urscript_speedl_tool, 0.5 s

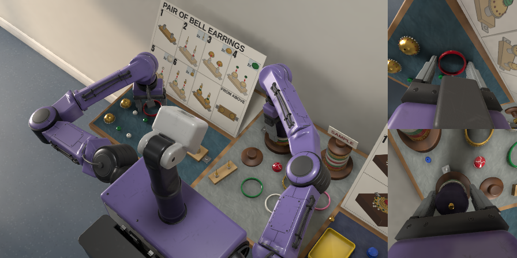R 191 1377 916, 17 97 -20, -77 0 -64, 79. L -234 1430 1062, 0 100 0, 100 0 -1, 73. Base. Camera 1445, -5 83 56, 100 7 0

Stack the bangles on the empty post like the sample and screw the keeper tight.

speedl(in_tool([0.018, 0.000, -0.067, 0.00, 0.00, 0.00]), a=5) # right
rq_move(37) # right
speedl(in_tool([-0.012, 0.012, -0.068, 0.00, 0.00, 0.00]), a=5) # left
rq_move(86) # left
set_base([0.000, 0.000, 0.000])
